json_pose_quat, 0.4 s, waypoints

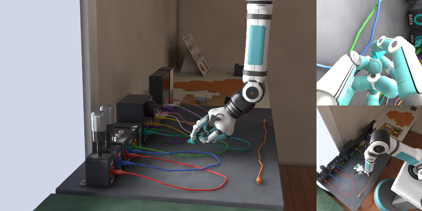R 572 148 45, 68 -5 -73, 15 -97 21, 20, tips 0 13 127, 20 -8 146, 12 19 146, 15 -9 105, 22 8 82. Base. Camera 407 1730 519, 18 -96 -21, -98 -19 0
{"arm": {"position": [0.572, 0.148, 0.045], "rotation": [0.071, 0.924, 0.106, 0.360], "gripper": 0.020, "thumb": [0.000, 0.013, 0.127], "index": [0.020, -0.008, 0.146], "middle": [0.012, 0.019, 0.146], "ring": [0.015, -0.009, 0.105], "little": [0.022, 0.008, 0.082]}, "base": [0.000, 0.000, 0.000]}

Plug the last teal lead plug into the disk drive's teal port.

{"arm": {"position": [0.650, 0.116, 0.040], "rotation": [0.068, 0.922, 0.117, 0.363], "gripper": 0.027, "thumb": [0.000, 0.028, 0.103], "index": [0.012, 0.010, 0.138], "middle": [0.015, 0.000, 0.138], "ring": [0.012, -0.017, 0.094], "little": [0.020, 0.007, 0.094]}}
